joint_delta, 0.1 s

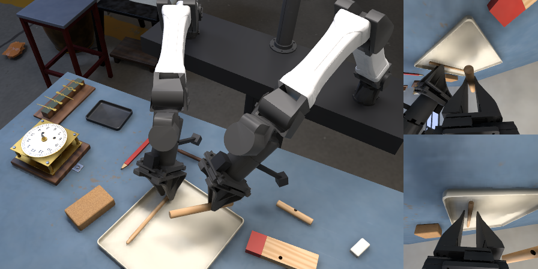R joints 29 65 45 36 100 33, 604 -3 21, 57 12 -81, 5 98 19, 26. L joints 15 40 78 18 76 -19, 610 130 100, 60 -40 -69, 61 79 8, 15. Camera 974 328 789, -56 -35 -75, -53 85 0

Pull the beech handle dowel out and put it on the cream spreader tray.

R496449551501500497525 L512607339609512514490
